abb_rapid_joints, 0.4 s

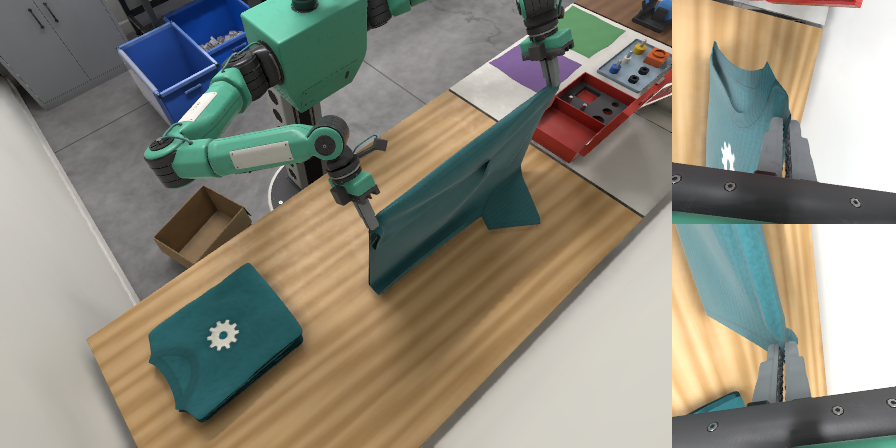R joints 111 54 -90 100 -101 79 -44, 688 -312 1155, 59 0 -81, 81 0 59, 4. L joints 119 55 -100 99 83 -75 -45, 686 325 1160, 59 0 -81, 81 -1 59, 4. Torso joints 583. Base. Camera 1015 -615 1900, -43 28 -86, 63 77 -7
T_ROB_R: MoveAbsJ [110.6,54.2,-90.2,99.9,-101.3,78.9,-43.5], vmax, fine, tool0;
T_ROB_R: g_MoveTo 3.9;
T_ROB_L: MoveAbsJ [118.6,54.9,-100.3,99.3,82.8,-74.6,-44.6], vmax, fine, tool0;
T_ROB_L: g_MoveTo 4.1;
Set_torso [583.0];
Set_base [0.0,0.0,0.0];

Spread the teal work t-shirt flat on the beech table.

T_ROB_R: MoveAbsJ [110.1,55.3,-90.4,102.0,-101.4,79.1,-42.5], vmax, fine, tool0;
T_ROB_R: g_MoveTo 3.3;
T_ROB_L: MoveAbsJ [118.3,56.2,-100.4,101.5,82.7,-74.9,-43.6], vmax, fine, tool0;
T_ROB_L: g_MoveTo 2.3;
Set_base [0.0,0.1,0.0];
